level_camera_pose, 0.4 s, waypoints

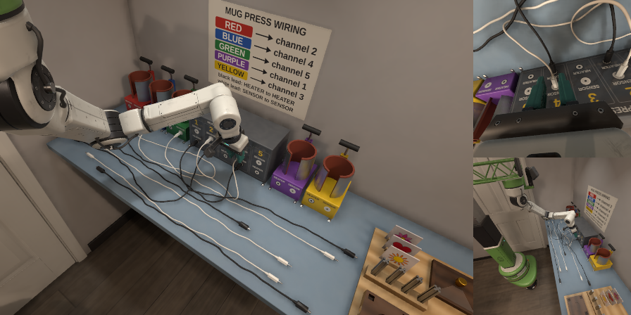R 47 624 665, 21 94 28, -81 0 59, 27. Base. Camera 736, 5 69 72, 100 -8 0
R512656416521594528419500559027 B500500500

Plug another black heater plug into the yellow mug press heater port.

R509653402532593518452500588021
